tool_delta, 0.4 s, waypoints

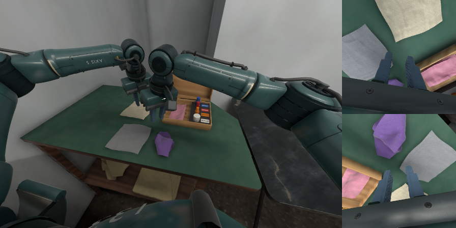R -52 278 324, -17 98 11, -81 -7 -58, 26. L -134 280 435, -6 98 16, 82 -4 57, 26. Base. Head 13 39. Camera 405, 0 63 78, 100 0 0

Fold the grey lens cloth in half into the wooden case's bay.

R488536532496507447503 L492402521511495448503 B500500500 E501500
